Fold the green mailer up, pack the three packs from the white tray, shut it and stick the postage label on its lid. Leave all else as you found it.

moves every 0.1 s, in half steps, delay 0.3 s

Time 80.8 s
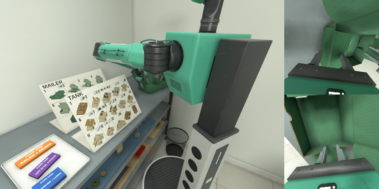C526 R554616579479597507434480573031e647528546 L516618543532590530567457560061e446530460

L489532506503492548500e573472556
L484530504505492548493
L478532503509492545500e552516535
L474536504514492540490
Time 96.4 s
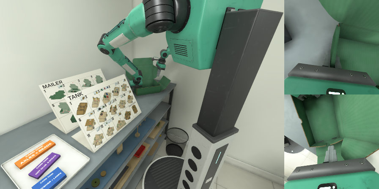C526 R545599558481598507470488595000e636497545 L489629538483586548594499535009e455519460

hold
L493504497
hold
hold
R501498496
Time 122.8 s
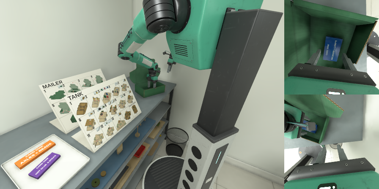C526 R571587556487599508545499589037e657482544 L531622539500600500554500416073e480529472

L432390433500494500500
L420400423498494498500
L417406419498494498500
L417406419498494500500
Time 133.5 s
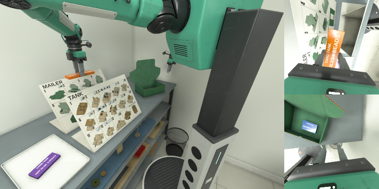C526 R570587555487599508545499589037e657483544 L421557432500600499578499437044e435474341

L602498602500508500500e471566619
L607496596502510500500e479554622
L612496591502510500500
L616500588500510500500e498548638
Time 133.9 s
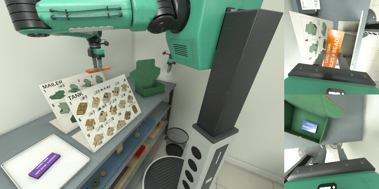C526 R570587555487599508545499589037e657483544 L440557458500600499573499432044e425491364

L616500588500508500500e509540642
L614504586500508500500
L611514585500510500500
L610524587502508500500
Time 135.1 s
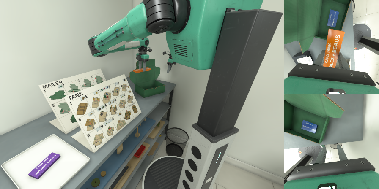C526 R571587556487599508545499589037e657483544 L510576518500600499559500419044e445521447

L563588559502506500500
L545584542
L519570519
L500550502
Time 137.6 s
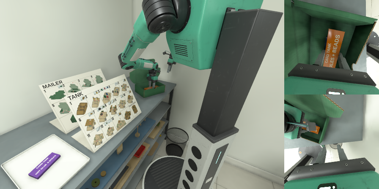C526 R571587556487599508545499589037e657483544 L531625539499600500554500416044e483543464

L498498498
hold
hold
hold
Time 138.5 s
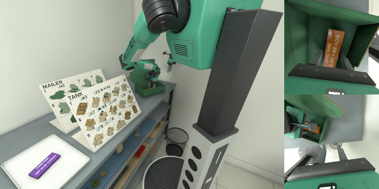C526 R571587556487599508545499589037e657483544 L531627539500600500554500416060e484544463

L462374463500496498500
L439384440500494498500
L425396428498492500500e406458451
L420404421498492500500e409456443
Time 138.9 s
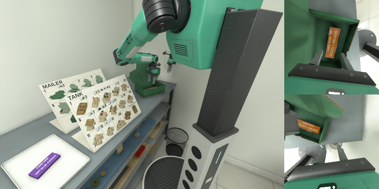C526 R571587556487599508545499589037e657483544 L529604537500600500555501416060e475537464

L417408419498492500500e412458434
L415406419498492500500
L413412418498492500500
L409420416498490500500
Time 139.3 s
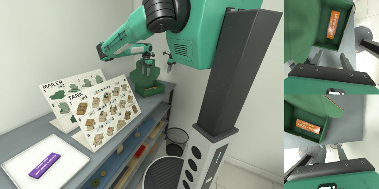C526 R571587556487599508545499589037e657483544 L513582521500600501559501419060e454528453

L402434411498490498500
L398448408498490498500
L391464407498488500500
L387478407500488500500e458452367
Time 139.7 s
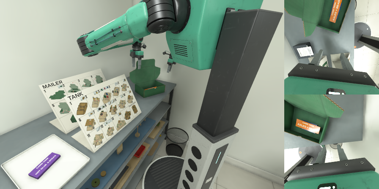C526 R571587556487599508545499589037e657483544 L493564503500600500565501424060e436518434

L387490405500488500500e470450361
L387496407498488500500e483452367
L388500409498488500500e493450372
L388498409500486500500
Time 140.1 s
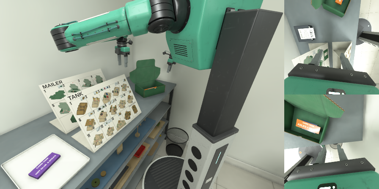C526 R570587556487599508545499589037e657483544 L469557483500600500571500429060e424509406

L393498404500486502500
L400498397500488502500
L411498386498488500500
L423498378498488500500
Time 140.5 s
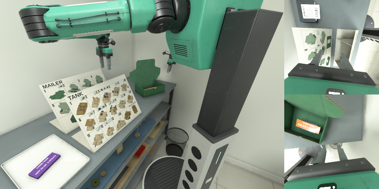C526 R570587555487599508545499589037e657483544 L444557463500600500578500437060e423497375

L441498371500488500500
L456496365500488500500e559424406
L467496359500488500500e568428411
L473496356500488502500e573432421
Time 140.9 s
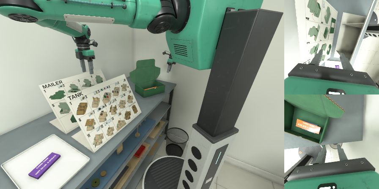C526 R570587555487599508545499589037e657483544 L425557437500600500583500444060e430481350

L475496356498488502500e575436430
L475498358498488500500e572448441
L473504358500488500500
L473512360500488500500
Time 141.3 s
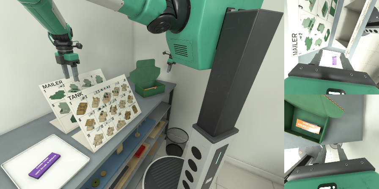C526 R570586555487599508545499589037e657483544 L417557406500600500588500452060e446463329

L475536368498488500500
L476564380498490500505
L480594404500492500500e490530497
L483616424500492500507e467548509
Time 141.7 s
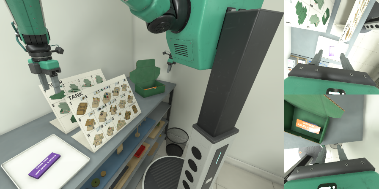C526 R570587555487599508545499589037e657483544 L411560374500600500592500461060e461453318

L488628443498494500500e449556524
L489630455498496500507
L491626463500496502500
L493612467500496502507
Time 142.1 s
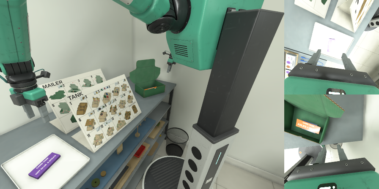C526 R570586555487599508545499589037e657483544 L406582354501600500594500467071e460459317

L496582474
L497552482498498500500
L501524490
hold
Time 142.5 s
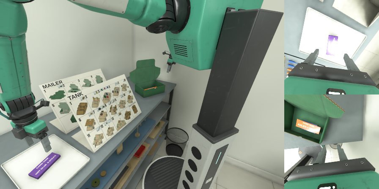C526 R570587555487599508545499589037e657483544 L403609346500600500595500470085e447473325

hold
L502498500500500502503
L502498500
L502504500
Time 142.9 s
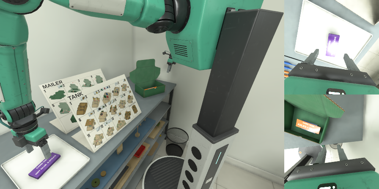C526 R570587555487599508545499589037e657483544 L403614345501600500596499470085e443477329

L504514499
L504528501500500500497e476516530
L504544501e461524550
L506552499500500500497e458530559
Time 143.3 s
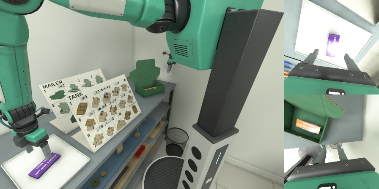C526 R570587555487599508545499589037e657483544 L403616345500600500596500470088e443477329

L502546500502500500497e461532562
L502540498500500500497e465528562
L504530497500498502497e473524550
L504518497500498502497
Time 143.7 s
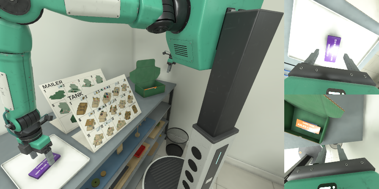C526 R570587555487599508545499589037e657483544 L404626345500600500596500471082e436482339

L502506498500500500497
L502500500500500500497
L504498497500500500497
L504498499500500500497
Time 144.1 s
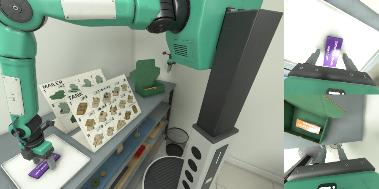C526 R570587555487599508545499589037e657483544 L403632345500600500596501471076e431487349

L502498500500500500497
L502498500500500500497
L502498498500500500497
L502498500500500500497
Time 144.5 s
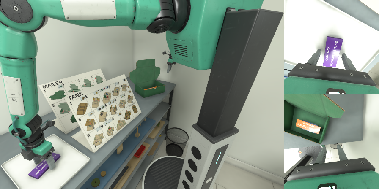C526 R570587555487599508545499589037e657483544 L404632345500600500596500471070e430488349

L502498500500500500497
L502498500500500500497
L502498498500500502497
L502498498500500502497
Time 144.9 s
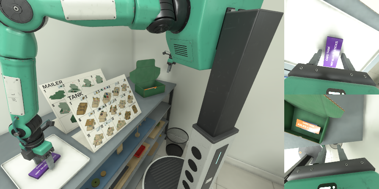C526 R570587555487599508545499589037e657483544 L403632345500600500596500471064e430488349

L504498497500500500497
L504498499500500500497
L502498500500500500497
L502498500500500500497
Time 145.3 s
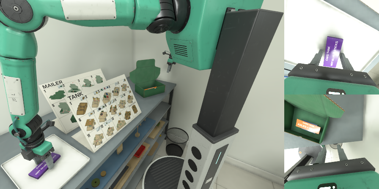C526 R570587555487599508545499589037e657483544 L403632345499600500596501471058e430488349

L502498500500500500497
L502498500500500500497
L502498498500500500497
L502498498500500500497
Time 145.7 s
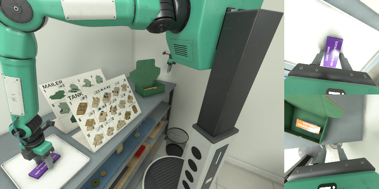C526 R570587555487599508545499589037e657483544 L403632345500600500596500471052e430488349

L504498499500500500497
L504498499500500500497
hold
L502498498500500500497
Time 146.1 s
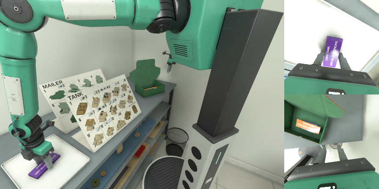C526 R570587555487599508545499589037e657483544 L403632345500600500596500471048e430488349

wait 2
L502498500
hold
L504490499
L504470499
L504446499
L505416503
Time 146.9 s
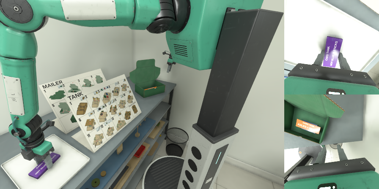C526 R570587555487599508545499589037e657483544 L403632345500600500596500471047e430488349

L506394511e536412454
L507378521500502502500
L511368535502506500500
L514362540502506500500
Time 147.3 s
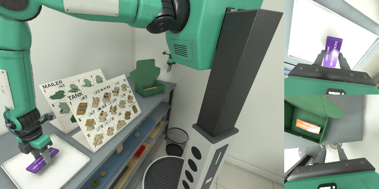C526 R570587555487599508545499589037e657483544 L404621346500600500596500471047e436478339

L516360542500504500500
L520366554500506500500
L522376570502508498500
L525396591502508498500
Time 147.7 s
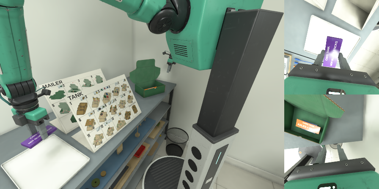C526 R570587556487599508545499589037e657483544 L405592352499600500595501468047e447456331

L529418613502510498500
L531444629502510498500
L530470635502512500500
L530488639502512500500
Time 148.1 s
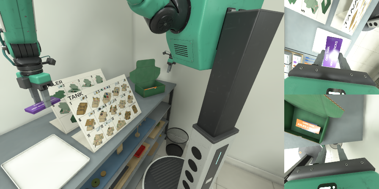C526 R571587555487599508545499589037e657483544 L409565367499600499593501463047e457440328

L533496641502512498500
L533500641502512500500
L533500641502512500500
L543500639502512500500
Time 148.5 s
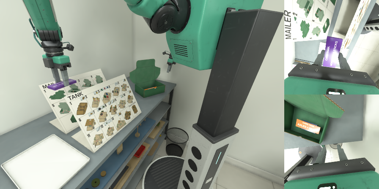C526 R570587556487599508545499589037e657483544 L415557397499600500589501455047e450442335

L552498634500512500500
L563498628500512500500
L575498622502512500500e459668593
L588498615502512502500e473654607
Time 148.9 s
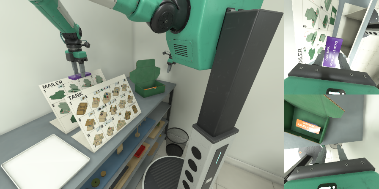C526 R570587555487599508545499589037e657483544 L423557429500600500585500447047e435463345

L601496609500514502500
L611500597500514500500
L617498592502512500500
L618500590500512500500
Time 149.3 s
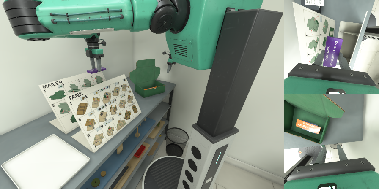C526 R570587555487599508545499589037e657483544 L438557456500600500580500439047e426497364

L618500588500512500500e521546644
L616506588502512500500e523514640
L612516589502514500500e528504637
L610530587500512498500e543518629
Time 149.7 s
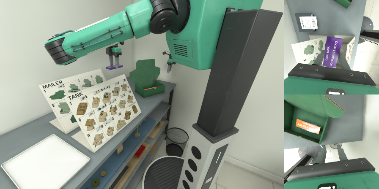C526 R570587556487599508545499589037e657483544 L462557478499600500573500432047e428521394

L606540588500510498500
L601554584502510500500
L597566581502510500500
L592574579502510498500
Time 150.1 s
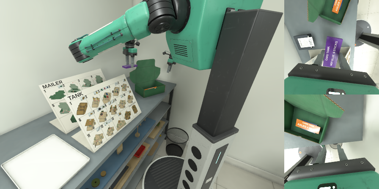C526 R571587556487599508545499589037e657483544 L487561498499600500567500425047e434524424

L588582578502510498500
L584586577502508500500
L582588577502508500500
L573590568502508500500
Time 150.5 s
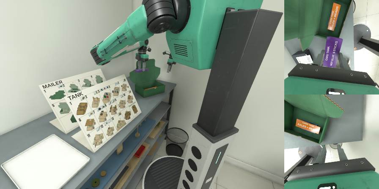C526 R571587556487599508545499589037e657483544 L509575517500600500561500420047e451533446

L560592554502506500500
L537582533
L512566510502502498500
L495542497
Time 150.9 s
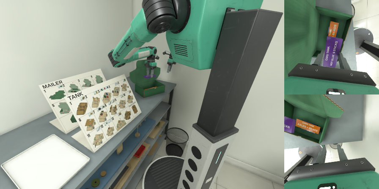C526 R571587556487599508545499589037e657483544 L527594535499600500555500417047e471539460

L493516495
hold
hold
hold
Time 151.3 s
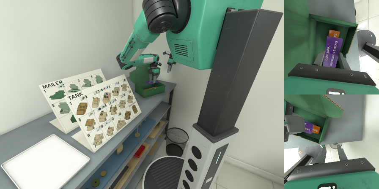C526 R571587556487599508545499589037e657483544 L532608540500600500554500416047e480543462

hold
hold
Le494480513
Le484456527
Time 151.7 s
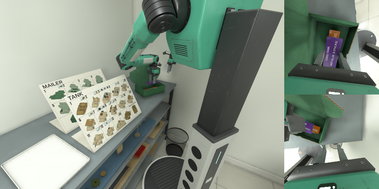C526 R571587556487599508545499589037e657483544 L532609540500600500554500416047e480543462

Le480444531
Le485442533
Le491440534
Le494440531
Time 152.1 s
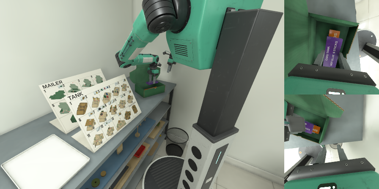C526 R571587556487599508545499589037e657483544 L532609539500600500554500416047e478539465

Le501442532
Le504448528
hold
hold
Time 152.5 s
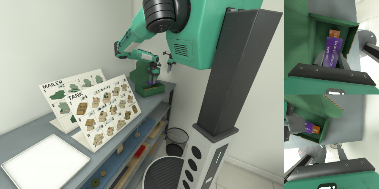C526 R571587556487599508545499589037e657483544 L532609540500600500554501416047e475525471

hold
L497498496
hold
L499502496
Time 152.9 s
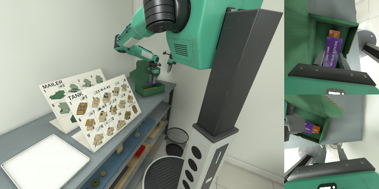C526 R571587556487599508545499589037e657483544 L532609540500600500554500416047e475519474

L497514496
L497530494
L497546494
L497552494e525526502
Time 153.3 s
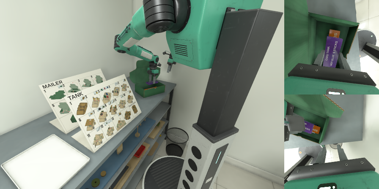C526 R571587556487599508545499589037e657483544 L532609539500600500554500416047e474519474

L499540496500498500500e523520503
L499526496
L499518496
L500510498
